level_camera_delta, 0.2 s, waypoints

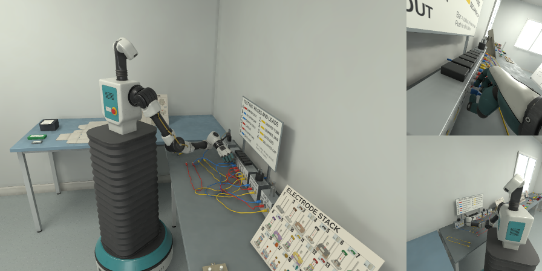R 224 792 1522, 48 85 -22, 22 -36 -91, 10, tips 17 29 106, 18 65 108, 7 43 72, -10 41 62, -22 40 56. Base. Camera 846, 1 37 93, 100 -4 0

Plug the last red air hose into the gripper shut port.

R490486504500498500502t501498500i500501500m500500502r500500502l501499503 B500500500
